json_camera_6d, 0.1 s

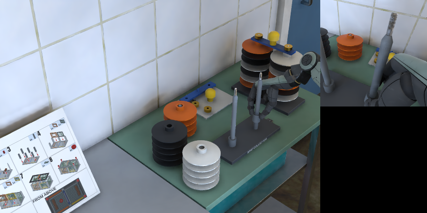R 346 23 1871, -27 92 29, -71 -39 58, 9, tips 19 38 148, 20 78 150, 8 54 76, -14 51 68. Base. Camera 1213, -3 -81 -59
{"arm": {"position": [0.346, 0.023, 1.871], "rotation": [-0.649, 0.048, -0.760, -0.712, -0.392, 0.583], "gripper": 0.009, "thumb": [0.019, 0.038, 0.148], "index": [0.020, 0.078, 0.150], "middle": [0.008, 0.054, 0.076], "ring": [-0.014, 0.051, 0.068]}, "base": [0.000, 0.000, 0.000]}

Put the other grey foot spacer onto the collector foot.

{"arm": {"position": [0.346, 0.045, 1.888], "rotation": [-0.647, 0.056, -0.760, -0.712, -0.398, 0.578], "gripper": 0.000, "thumb": [0.020, 0.045, 0.147], "index": [0.021, 0.070, 0.148], "middle": [0.008, 0.053, 0.076], "ring": [-0.014, 0.051, 0.068]}, "base": [0.000, 0.000, 0.000]}
